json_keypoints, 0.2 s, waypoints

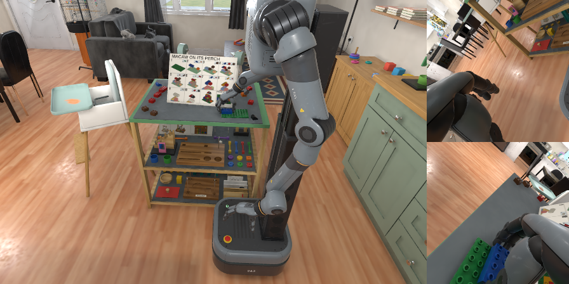R 182 -344 834, -1 -2 -100, 100 2 -1, 57, tips 16 6 123, 27 79 125, 6 80 124, -14 43 56. L 112 263 615, 20 14 -97, -85 52 -10, 96, tips 17 13 122, 29 -106 123, 6 -107 125, -18 -107 121. Base. Camera 226 925 1520, 2 -81 -59, -100 -3 2
{"right": {"points": [182.5, -341.4, 954.0, 142.9, -344.6, 834.4, 220.3, -343.0, 833.8], "thumb": [15.9, 5.5, 123.1], "index": [26.5, 79.3, 124.6], "middle": [5.6, 79.6, 123.5], "ring": [-13.6, 42.8, 56.2]}, "left": {"points": [88.3, 246.6, 731.2, 62.7, 293.6, 609.1, 161.0, 233.1, 620.3], "thumb": [16.9, 12.7, 121.9], "index": [29.1, -106.0, 123.5], "middle": [5.6, -107.0, 124.6], "ring": [-18.0, -107.0, 121.0]}, "base": [0.0, 0.0, 0.000]}

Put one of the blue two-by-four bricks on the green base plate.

{"right": {"points": [179.8, -343.0, 953.0, 149.2, -344.0, 832.9, 211.5, -342.5, 833.1], "thumb": [19.5, 40.9, 118.2], "index": [25.8, 64.7, 122.6], "middle": [5.6, 65.2, 121.2], "ring": [-13.4, 42.4, 56.6]}, "left": {"points": [88.7, 244.3, 732.3, 63.0, 291.7, 610.4, 161.3, 231.1, 621.3], "middle": [5.6, -106.9, 124.6]}}
